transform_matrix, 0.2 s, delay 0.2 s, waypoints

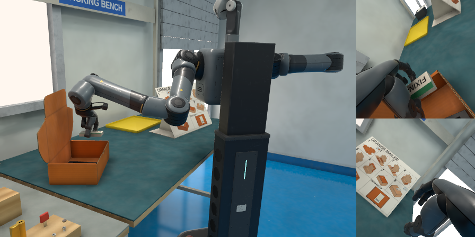R 398 -268 1062, 29 30 -91, 65 64 42, 52, tips 17 12 124, 27 81 124, 6 81 125, -13 40 67. L 30 628 937, 2 6 -100, -98 19 -1, 21, tips 16 -21 108, 26 -71 109, 6 -45 64, -13 -42 57. Base. Camera -1120 600 1299, 93 -28 -24, -28 -96 4
right matrix: -0.706 0.647 0.289 0.398 0.708 0.637 0.303 -0.268 0.012 0.419 -0.908 1.062; gripper: 0.052; thumb: 0.017 0.012 0.124; index: 0.027 0.081 0.124; middle: 0.006 0.081 0.125; ring: -0.013 0.040 0.067
left matrix: -0.189 -0.982 0.024 0.030 -0.980 0.191 0.063 0.628 -0.066 -0.012 -0.998 0.937; gripper: 0.021; thumb: 0.016 -0.021 0.108; index: 0.026 -0.071 0.109; middle: 0.006 -0.045 0.064; ring: -0.013 -0.042 0.057
base: 0.000 0.000 0.000

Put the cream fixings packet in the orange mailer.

right matrix: -0.711 0.642 0.287 0.398 0.703 0.643 0.305 -0.268 0.011 0.419 -0.908 1.062; index: 0.027 0.079 0.125; middle: 0.006 0.081 0.124
left matrix: -0.200 -0.980 0.027 -0.030 -0.975 0.201 0.095 0.655 -0.098 -0.007 -0.995 0.935; gripper: 0.006; thumb: 0.019 -0.032 0.105; index: 0.025 -0.060 0.105; ring: -0.013 -0.041 0.058
base: -0.001 0.000 0.000
